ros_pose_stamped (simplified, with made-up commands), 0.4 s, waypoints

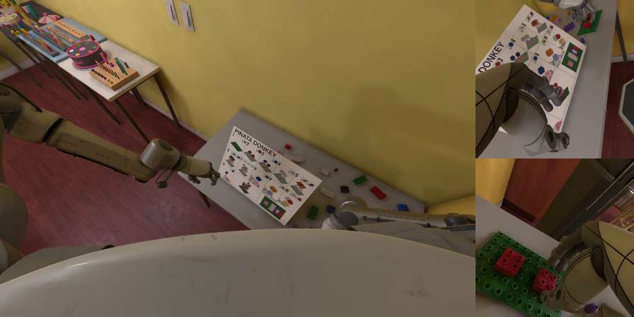R 148 -352 42, -1 -1 -100, -68 73 1, 38, tips 14 22 134, 26 76 135, 7 77 135, -11 46 61. L 394 108 198, 0 0 -100, 0 100 0, 42, tips 14 -22 134, 26 -80 135, 7 -80 135, -11 -43 71. Base. Camera 121 -6 851, 50 -3 -87, -7 -100 0
right_pose: {position: {x: 0.1478, y: -0.3524, z: 0.0420}, orientation: {x: 0.366, y: -0.931, z: 0.000, w: 0.008}}
right_gripper: {position: 0.0377}
right_thumb: {thumb_x: 0.0140, thumb_y: 0.0224, thumb_z: 0.1340}
right_index: {index_x: 0.0257, index_y: 0.0759, index_z: 0.1355}
right_middle: {middle_x: 0.0067, middle_y: 0.0767, middle_z: 0.1351}
right_ring: {ring_x: -0.0113, ring_y: 0.0459, ring_z: 0.0613}
left_pose: {position: {x: 0.3942, y: 0.1083, z: 0.1981}, orientation: {x: -0.001, y: -1.000, z: 0.001, w: 0.000}}
left_gripper: {position: 0.0419}
left_thumb: {thumb_x: 0.0138, thumb_y: -0.0217, thumb_z: 0.1340}
left_index: {index_x: 0.0258, index_y: -0.0796, index_z: 0.1351}
left_middle: {middle_x: 0.0068, middle_y: -0.0802, middle_z: 0.1349}
left_ring: {ring_x: -0.0106, ring_y: -0.0432, ring_z: 0.0713}
base: {forward: 0.0000, left: 0.0000, turn_left: 0.000}

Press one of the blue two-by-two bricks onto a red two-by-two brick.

right_pose: {position: {x: 0.1601, y: -0.4035, z: 0.0921}, orientation: {x: 0.470, y: -0.882, z: 0.007, w: 0.014}}
right_gripper: {position: 0.0432}
right_thumb: {thumb_x: 0.0139, thumb_y: 0.0204, thumb_z: 0.1340}
right_index: {index_x: 0.0258, index_y: 0.0807, index_z: 0.1356}
right_middle: {middle_x: 0.0067, middle_y: 0.0813, middle_z: 0.1353}
right_ring: {ring_x: -0.0113, ring_y: 0.0438, ring_z: 0.0703}
left_pose: {position: {x: 0.3940, y: 0.1085, z: 0.1979}, orientation: {x: -0.006, y: -1.000, z: -0.001, w: -0.002}}
left_gripper: {position: 0.0423}
left_thumb: {thumb_x: 0.0135, thumb_y: -0.0213, thumb_z: 0.1342}
left_index: {index_x: 0.0257, index_y: -0.0800, index_z: 0.1351}
left_middle: {middle_x: 0.0068, middle_y: -0.0805, middle_z: 0.1348}
left_ring: {ring_x: -0.0106, ring_y: -0.0434, ring_z: 0.0704}
base: {forward: -0.0001, left: 0.0000, turn_left: 0.000}
